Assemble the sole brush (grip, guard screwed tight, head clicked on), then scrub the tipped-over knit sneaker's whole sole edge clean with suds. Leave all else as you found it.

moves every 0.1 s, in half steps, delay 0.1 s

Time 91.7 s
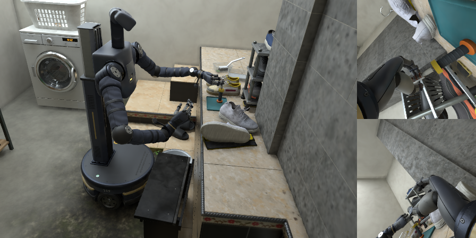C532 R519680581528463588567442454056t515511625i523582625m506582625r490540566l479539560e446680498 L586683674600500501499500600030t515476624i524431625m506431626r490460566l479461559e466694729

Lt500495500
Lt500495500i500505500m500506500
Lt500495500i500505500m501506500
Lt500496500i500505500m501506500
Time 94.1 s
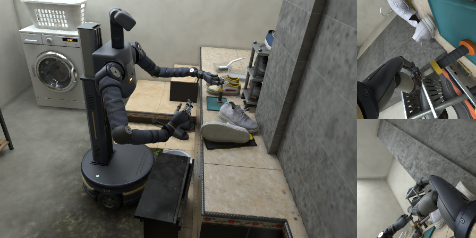C532 R519680581528463588567442454056t515511625i523582625m506582625r490540566l479539560e446680498 L586683674600500501499500600012t514467624i523440625m506440626r490458557l478458551e466694728

L500514500
L500518500t507460479
L500524500
L502528501
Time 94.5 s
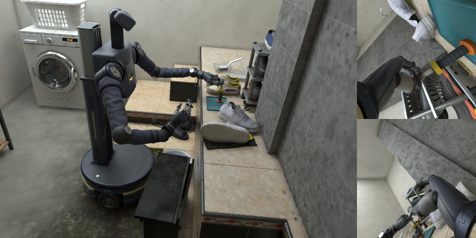C532 R519680581528463588567442454056t515511625i523582625m506582625r490540566l479539560e446680498 L586683674600499501499501600011t513467624i526441625m505441625r490457556l478458551e466695728

L502530501
hold
L501528503
L501528504
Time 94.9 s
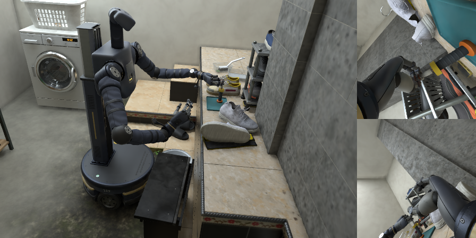C532 R519680581528462588567442454056t515511625i523582625m506582625r490540566l479539560e446680498 L586684674600498501499501600011t511467624i526441625m505440626r490457556l478458551e466696727

hold
hold
L499522502
L500522500
hold
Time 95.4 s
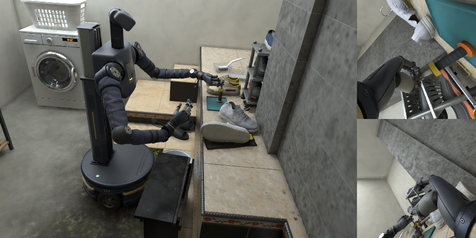C532 R519680581528462588567442454056t515511625i523582625m506582625r490540566l479539560e446680498 L586685674600499501499501600011t512467624i527441625m505440626r490457556l478458551e465696727

hold
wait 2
L501518503t508462481i494518493m500520489
L501512503t508464483i494516493m500519490
L499504502t507466484
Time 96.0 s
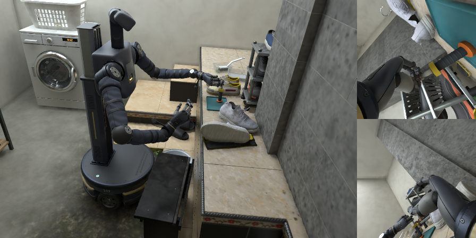C532 R519680581528463588567442454056t515511625i523582625m506582625r490540566l479539560e446680498 L586685674600499501499501600011t512467624i526441625m506440626r490457556l478458551e466696727

L499496502t507467485i496516494m499518491
L500486500m505517492
L501480498t507468486i498516494m503516492
L500472500t505469486i497515494
